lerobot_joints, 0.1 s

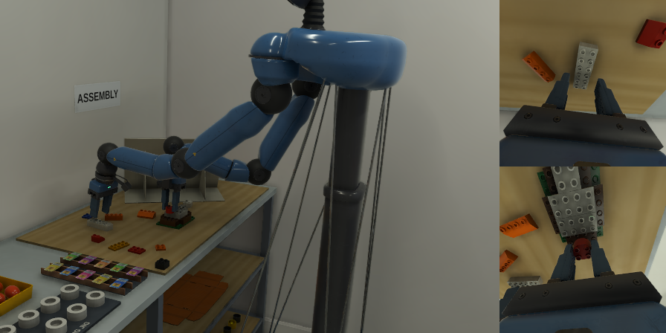R joints -26 20 92 5 -110 -62, 501 5 83, 0 9 -100, -100 1 0, 30. L joints -7 42 51 0 -81 -1, 712 132 69, 20 -3 -98, 15 99 0, 45. Torso joints 707. Base. Camera -324 1534 690, 32 -92 -25, -94 -34 6
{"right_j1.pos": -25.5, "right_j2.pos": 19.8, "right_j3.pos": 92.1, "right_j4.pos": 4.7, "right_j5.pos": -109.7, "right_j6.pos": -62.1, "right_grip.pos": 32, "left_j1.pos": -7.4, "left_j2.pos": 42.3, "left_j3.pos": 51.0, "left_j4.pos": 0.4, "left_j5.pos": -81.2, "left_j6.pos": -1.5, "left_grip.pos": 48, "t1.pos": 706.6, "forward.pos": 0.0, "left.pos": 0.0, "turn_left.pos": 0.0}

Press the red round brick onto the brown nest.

{"right_j1.pos": -25.5, "right_j2.pos": 19.8, "right_j3.pos": 91.2, "right_j4.pos": 4.7, "right_j5.pos": -108.8, "right_j6.pos": -62.3, "right_grip.pos": 0, "left_j1.pos": -7.4, "left_j2.pos": 42.3, "left_j3.pos": 51.0, "left_j4.pos": 0.4, "left_j5.pos": -81.2, "left_j6.pos": -1.4, "left_grip.pos": 48, "t1.pos": 706.6, "forward.pos": 0.0, "left.pos": 0.0, "turn_left.pos": 0.0}
